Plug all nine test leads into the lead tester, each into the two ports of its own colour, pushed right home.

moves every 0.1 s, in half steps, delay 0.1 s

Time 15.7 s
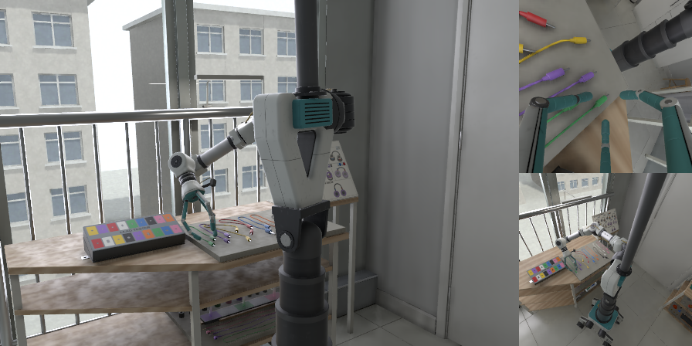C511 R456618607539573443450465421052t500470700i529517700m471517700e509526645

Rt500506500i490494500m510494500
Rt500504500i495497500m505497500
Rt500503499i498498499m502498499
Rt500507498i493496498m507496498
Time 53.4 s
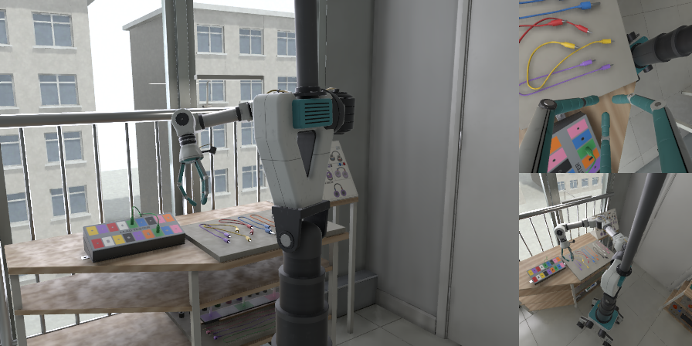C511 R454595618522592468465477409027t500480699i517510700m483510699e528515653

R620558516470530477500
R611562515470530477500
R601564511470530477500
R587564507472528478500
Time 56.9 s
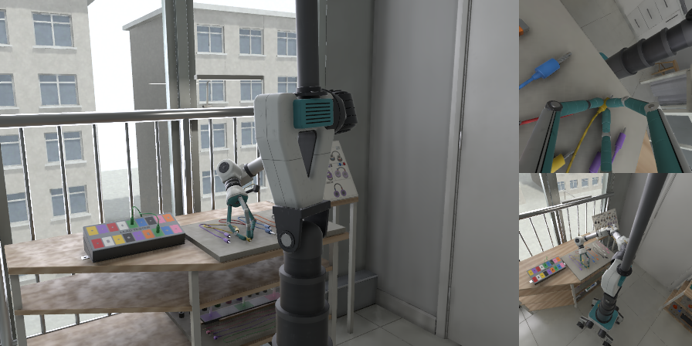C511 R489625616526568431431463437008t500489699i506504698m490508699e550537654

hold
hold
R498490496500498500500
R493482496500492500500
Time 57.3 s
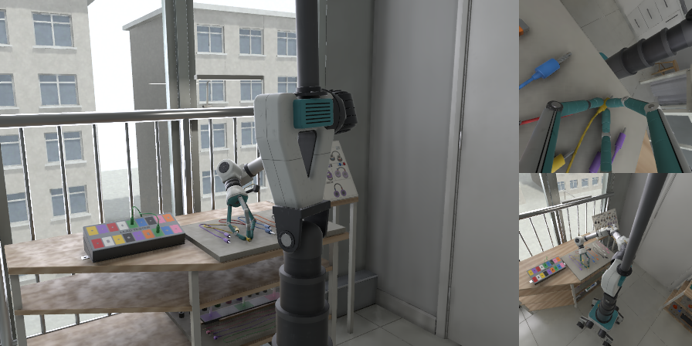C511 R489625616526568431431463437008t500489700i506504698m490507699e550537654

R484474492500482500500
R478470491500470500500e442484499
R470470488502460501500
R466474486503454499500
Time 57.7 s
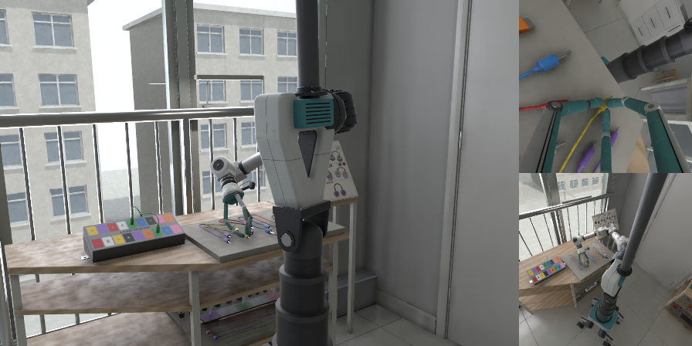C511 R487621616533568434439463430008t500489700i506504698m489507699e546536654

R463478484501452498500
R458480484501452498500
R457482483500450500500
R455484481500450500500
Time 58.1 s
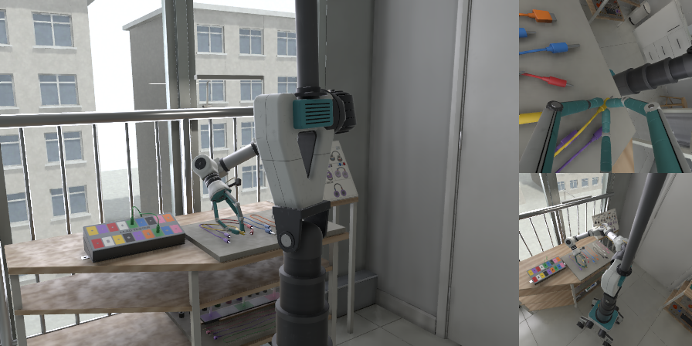C511 R482617614552568448462463415008t500489700i506504698m489507699e527533651

R452488479502450501500
R450488478502450501500
R451490477502450501500
R451492477500450500500
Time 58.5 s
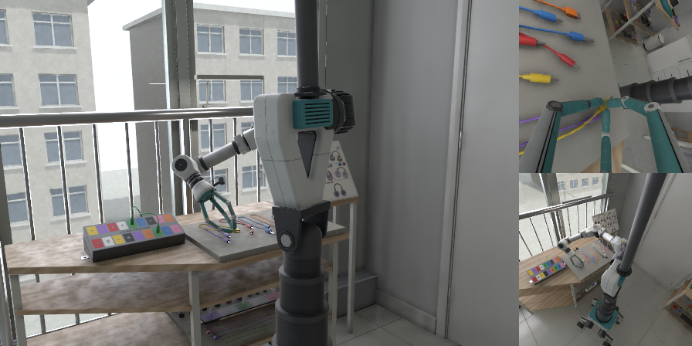C511 R475616613563568462485463408008t500489700i506504698m489507699e514533647

R451496477500450500500e404480445
R449496476500450500500e405474441
R451498477502450501500e409476439
R451500477502450501500
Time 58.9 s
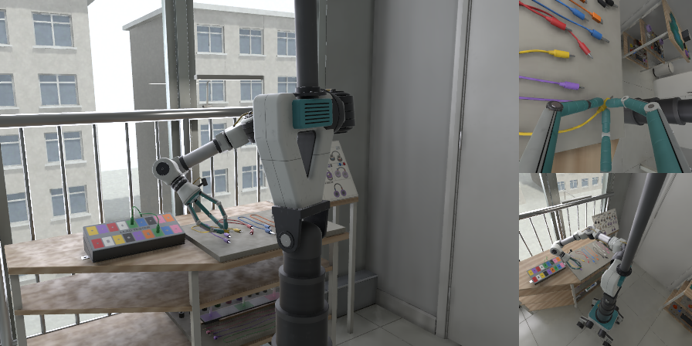C511 R468616610571568481511463408008t500489700i506504698m489507699e499530638

R453502478502450501500
R455504477502450501500
R458504476502450501500
R462506478502450501500
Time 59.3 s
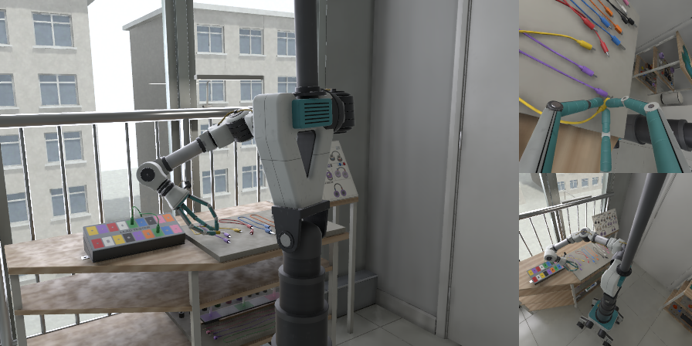C511 R460616609573568502536463414008t500489700i506504698m489507699e487528628

R464508478500450500500
R468510480500450500500
R470512479500452500500
R476514482502452501500
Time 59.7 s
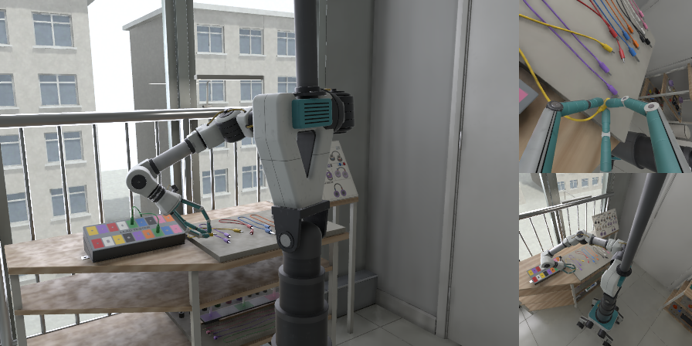C511 R454618607570568522559463428008t500489700i506504698m489507699e479527619

R480518483500458500500
R483520485499466502500
R487520490499480502500
R493516493
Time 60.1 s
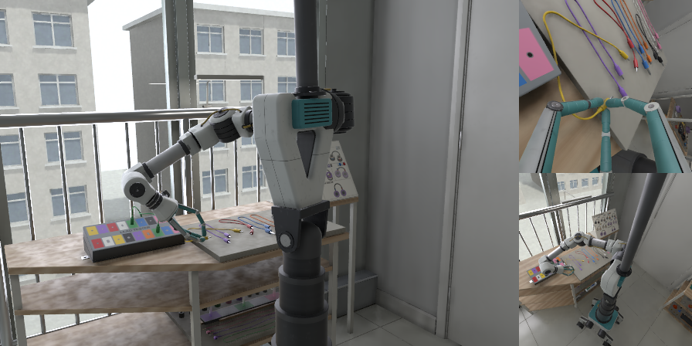C511 R450621605563568537574463443008t500489700i506504698m489507699e474526613

R496510495500496500500
hold
hold
hold
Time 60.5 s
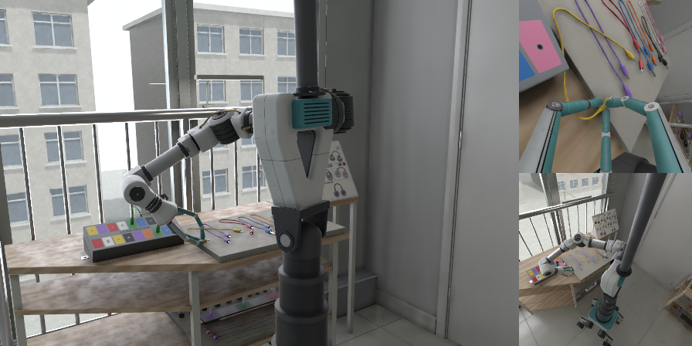C511 R449623605562569539575463445008t500489700i506504698m489507699e473527611

hold
R499504497
R498510496t500506498m504493498
R498512496i498499500m505493498
R498510496501500498500t500505498i499499499m504495498
R498508496503500495500t500501500i500500499m502498500
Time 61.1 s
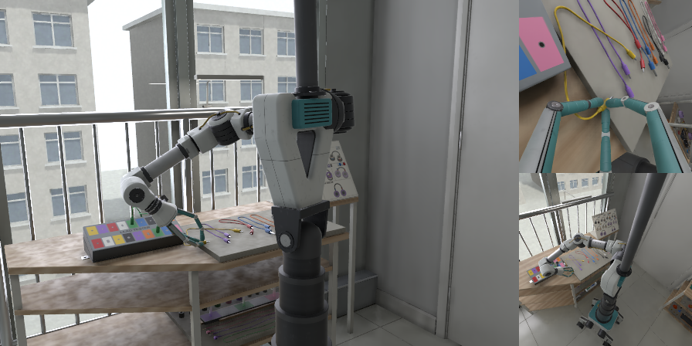C511 R449625605562568539575463445007t500490699i506504698m489507699e473529610

R499510494506500490500t500499500i501500500m500500499
R497512493510500485500t500498501i501501501m499500500
R497514493511500483500t500497500i501501501m497500500
R497514493513500482500t500497500i500501500
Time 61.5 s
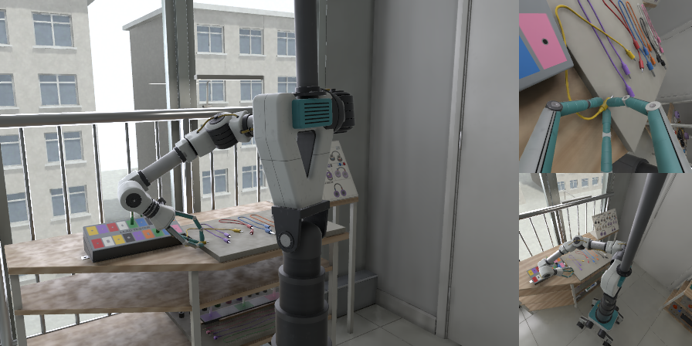C511 R449626605565564541574461444011t500488700i509505698m489509699e471532606

R499512494512500484500m498501500
R500508496m500500499
Ri496499499m501500500
R501502498501500498500
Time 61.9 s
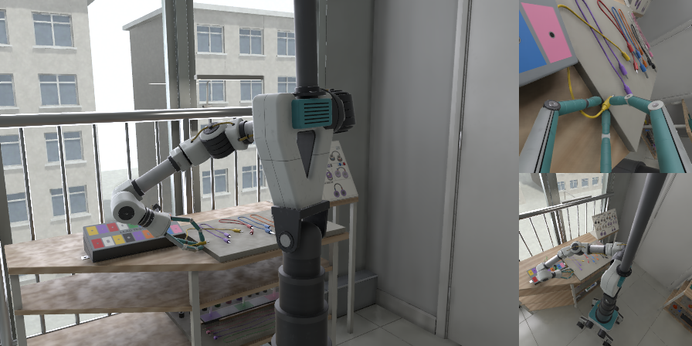C511 R448627604570555545570459441017t500485700i512507699m487509699e468538597

Ri496497498
Ri495497498
Rt500504499i501499500m502498500
Rt500506500i502500501m504496500
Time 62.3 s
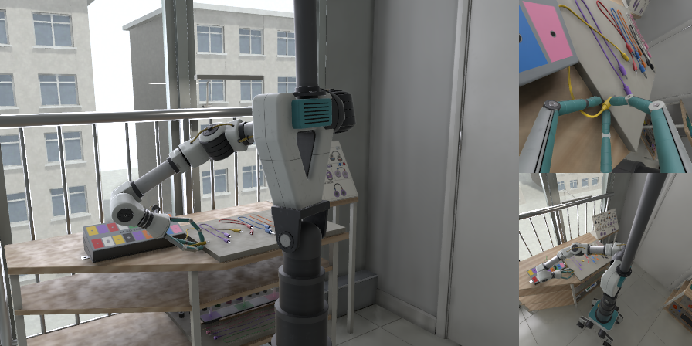C511 R448627604571554545569458441017t500485700i512508698m487509699e468538596

hold
Rt500505500i501501501m504497500
Rt500501500m505497500
Rt500503499i497498499m503498499
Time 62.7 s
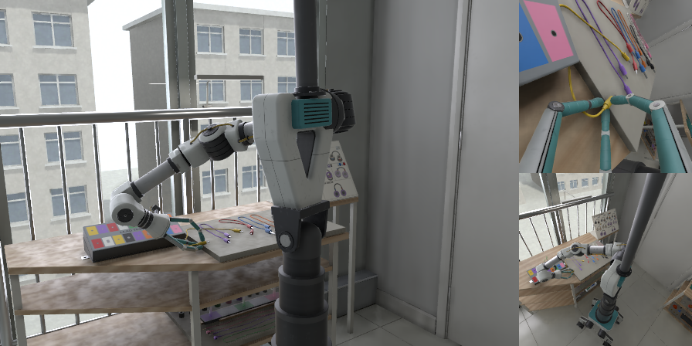C511 R448627604571555545569458441012t500490700i515509699m491506700e468538596

R503498499t500507497i491494497m507495496
Rt500509496i489493496m509495495
Rt500508497
Ri490494497
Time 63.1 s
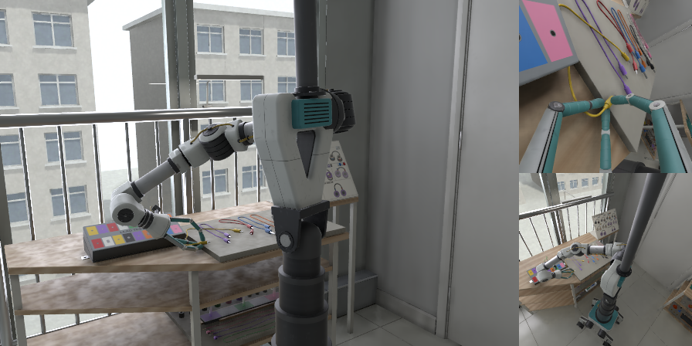C511 R448627604571555545569458441009t500492699i515508699m493505699e468538596

Rm508494497
hold
hold
R499486497501500503500t500509497i488493496m510493495
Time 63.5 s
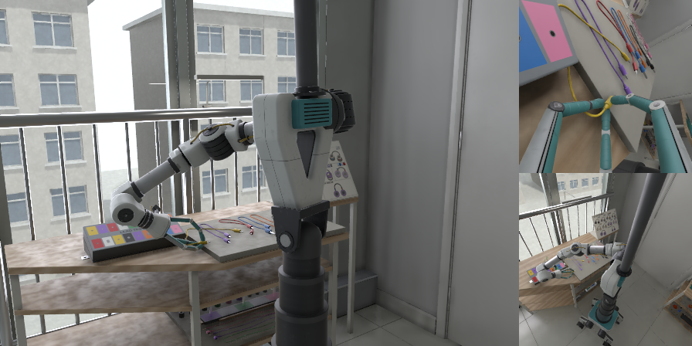C511 R448627604571555545569458441009t500493699i515508699m493505699e468538596

R498472496500500507500m511493495
R492452495500504514500
R487438494500508523500i488493496
R481432493499510535500
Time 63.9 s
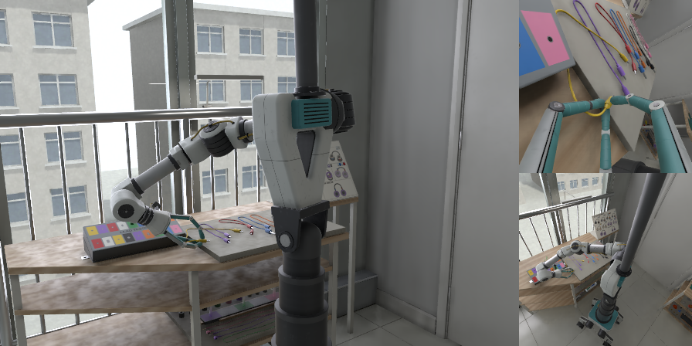C511 R448624604569557545571461441008t500493699i514508699m493504699e468535599

R476430492498512541500
R473434490499514544500
R468436487499514547500
R462438486499514547500
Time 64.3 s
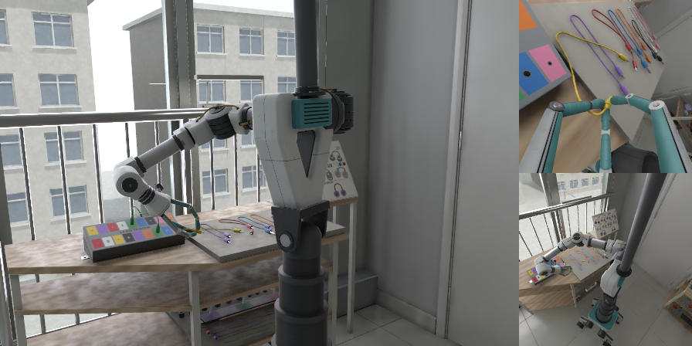C511 R443614603558571540574475437008t500493699i514508699m493504699e472521610

R457440485499514547500
R454444483499514547500
R450448483499516547500
R448450482499514547500
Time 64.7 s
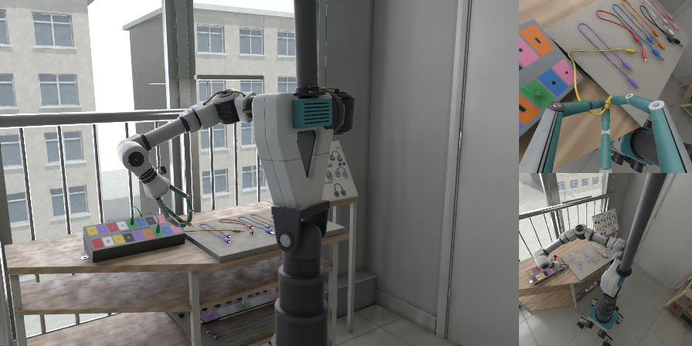C511 R434605600538585536572497431008t500493699i514508699m493504699e478508619

R444454480499514547500
R443458481499514547500
R442462480499514547500
R441466482499514547500
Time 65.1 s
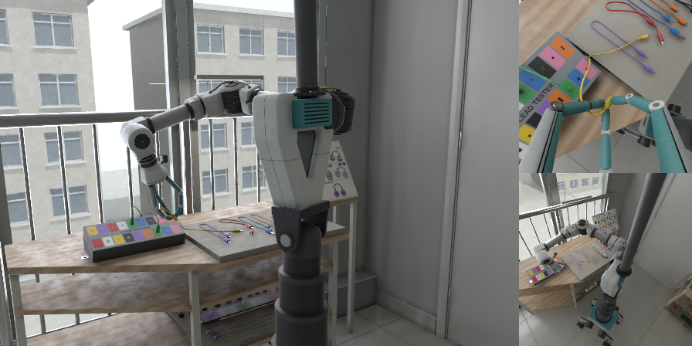C511 R425599598520592533566513426008t500493699i514508699m493504699e481503621

R439470481499512547500e514468508
R440476479499512547500e512474507
R441480482499512547500
R442486483499514547500
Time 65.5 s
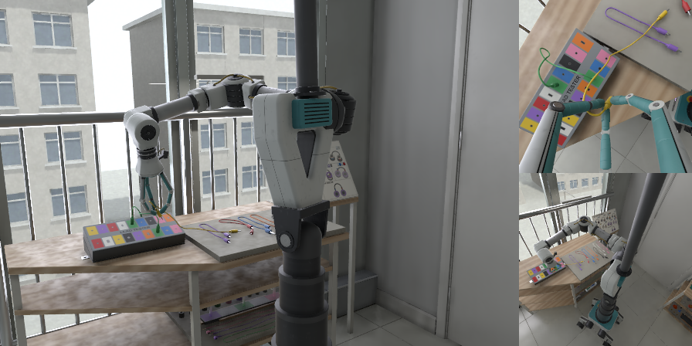C511 R414594595497595532554528421008t500493699i514508699m493504699e483498623

R444490484499514547500
R446496485499514547500
R446502485501512548500
R446512488500512545500
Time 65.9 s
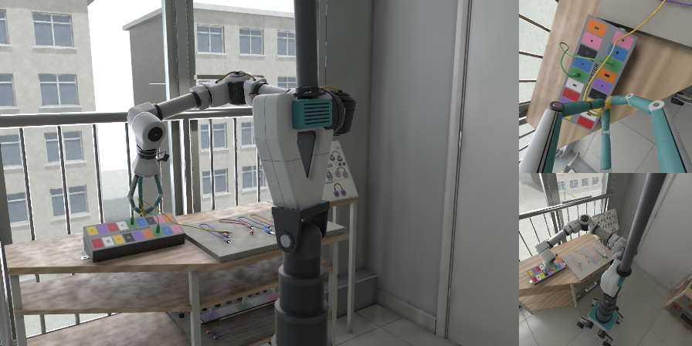C511 R402593592473590533536541417008t500493699i514508699m493504699e484497624

R443522490501510540500
R439536495500508531500
R440546498499504521500
R448552503
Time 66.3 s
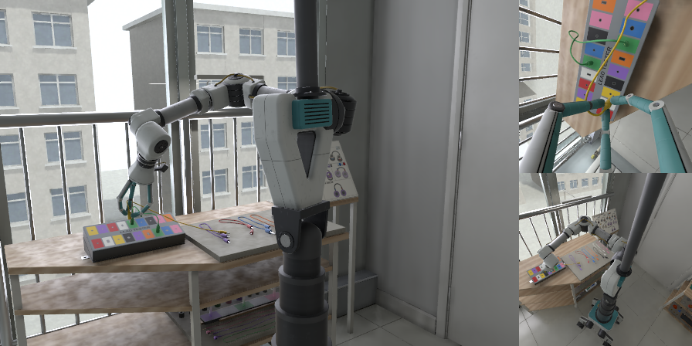C511 R392595591457583535523547415008t500493699i514508699m493504699e483499623

R462550505
R477538507
R488524504
hold
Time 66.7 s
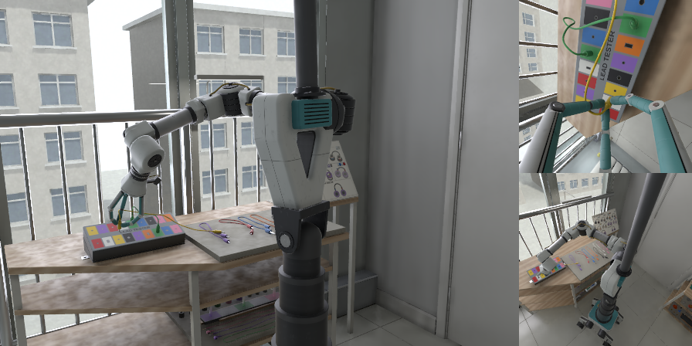C511 R385604592454582535520548414008t500493699i514508699m493504699e479506620

R499504497
hold
hold
hold
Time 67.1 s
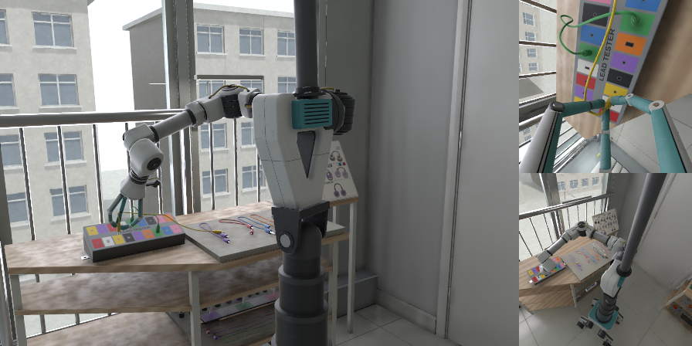C511 R384605593453581535520548415008t500493699i514508699m493504699e479507620

R497506501502504497500
R494516501504506493500
R493522503505506492500
R493522503
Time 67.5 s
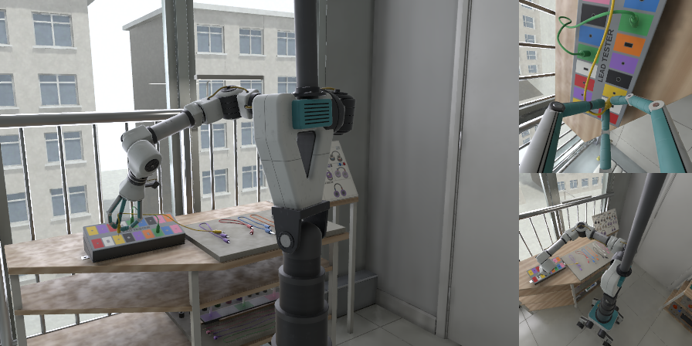C511 R384607593456582536520548415008t500493699i514508699m493504699e478508619

R495518504
R498516503501500498500
R498514503e496508495
R498514503
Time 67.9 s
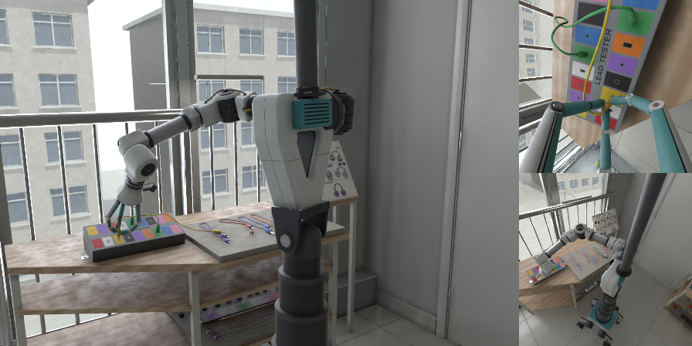C511 R383610594458583538520549415008t500493699i514508699m493504699e476511617

R500516504
R500520504t500510496i487492495m512493495
R499522506t500511496i485491494m514492494
R500520504t500512495i483490493m516492493
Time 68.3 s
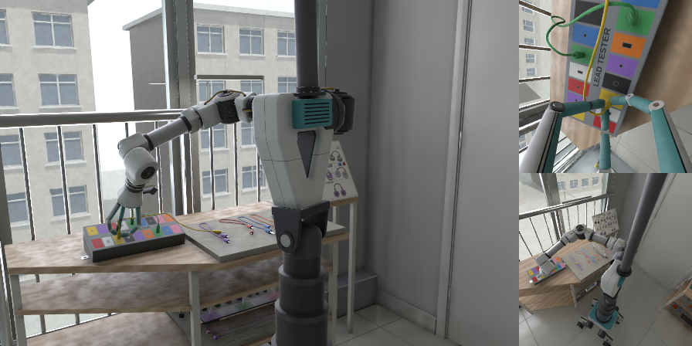C511 R383613595458583538520549415007t500494698i513508699m493503698e476512617

R500516504t500513495m517492493
hold
hold
hold
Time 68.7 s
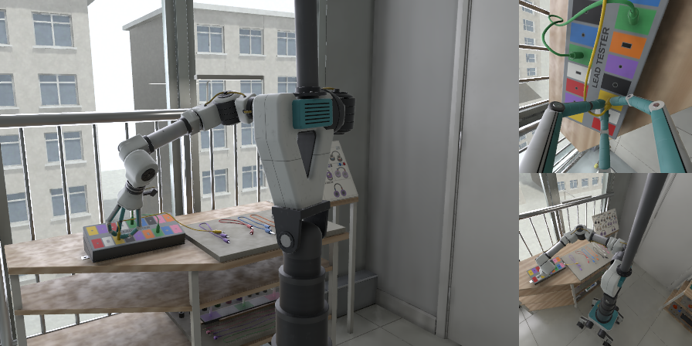C511 R383614596458582538520549415006t500494698i513508698m493502698e476513617

R500502500
R501498498t500512496m516493493
R501496498t500507497i488492496m511496496
Rt500496500i496497499m500502499
Rt500489501i502500501m493506501
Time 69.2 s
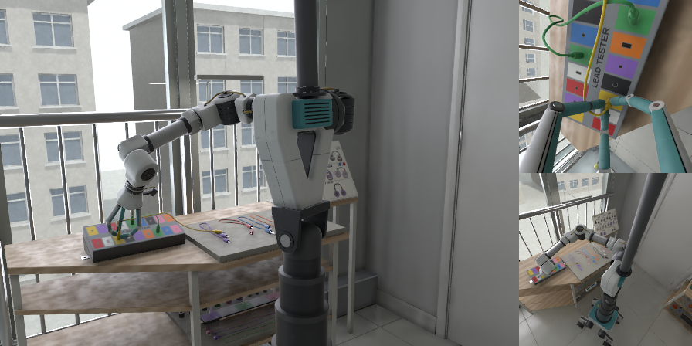C511 R383614595458583538520549415007t500494698i513508699m493502698e476513617

Rt500489502i503500501m492507501
Rt500490501m493507501
Rt500494501m497502501
R500494496
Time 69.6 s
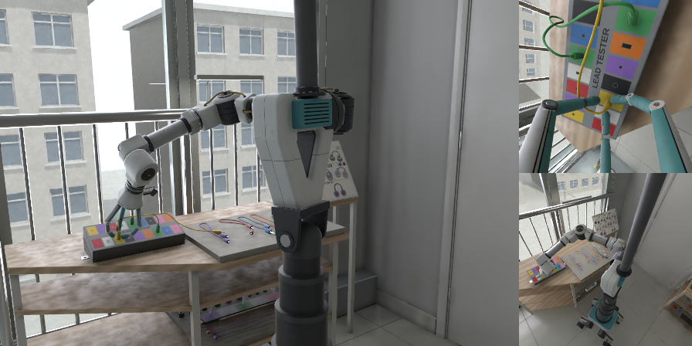C511 R383614596458583538520549415024t500481699i515508700m484510699e476513617

R500490496m501499500
R501486494499502497500
R499482494496504491500t500499500
R497474493494506480500t500500501
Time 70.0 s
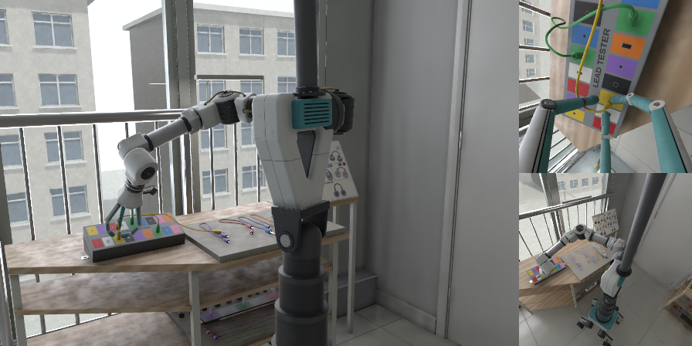C511 R383613595459583538520549415024t500480700i515508700m485509700e476512617

R495464492492508471500t500500501
R498454487492510464500
R501442487488508462500t500498500i502501500m498501500
R512428489489504460500t500497499
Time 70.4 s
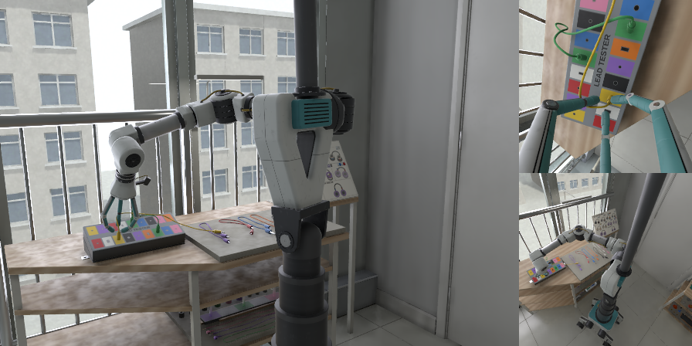C511 R384608594474590536523542412023t500482700i516508700m485509699e474512613

R523418493488498462500i501501500
R541416502488490459500
R554420515488486459500t500499500
R568432531486484458500t500501500
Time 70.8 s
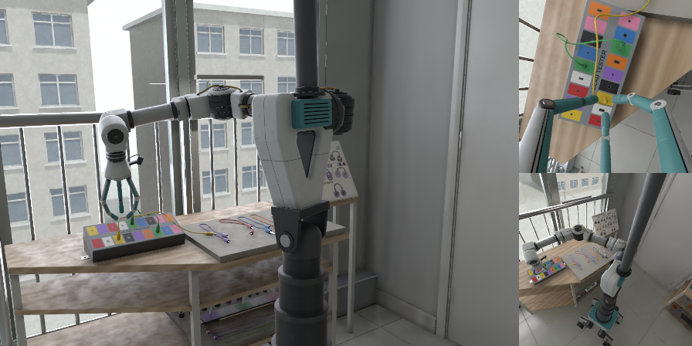C511 R389595593495595529533529410028t500479699i517510700m483510700e472508610

R578444541486484458500
R588458552487484457500
R596472562487484457500t500501500
R600486567487484457500
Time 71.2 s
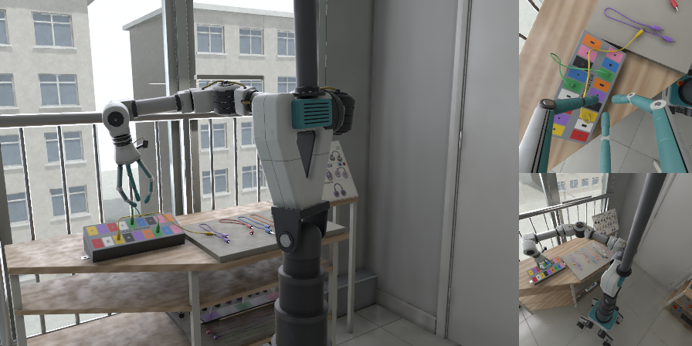C511 R403587600515596523546513412027t500480699i517510700m483510700e475505614

R602498571487482457500
R599510571487482457500
R596522569487482457500e519512523
R589534565487484457500e507518511
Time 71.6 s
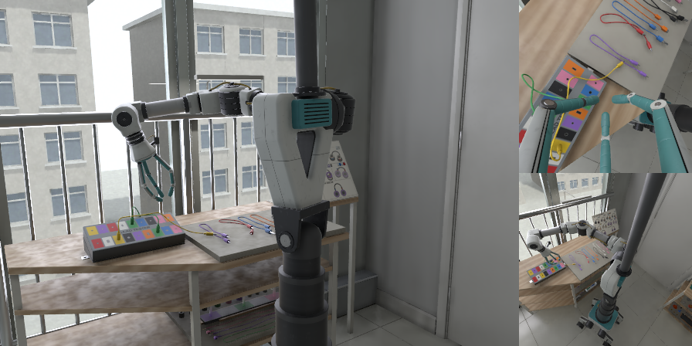C511 R421586612536592518556495417026t500481699i517510700m483510700e480506621

R581544562489484458500e504526505
R571554553488486462500e496542500
R560560544491488469500
R545558530493490477500
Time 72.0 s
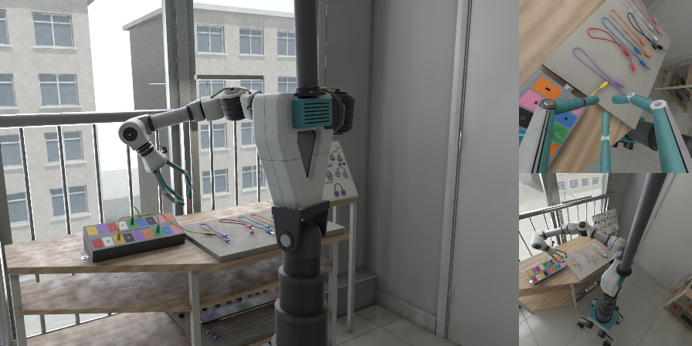C511 R435593623554582516559476423026t500481699i517510700m483510700e481509623

R533550518497494486500
R521536508500496493500
R511524505
R504512500
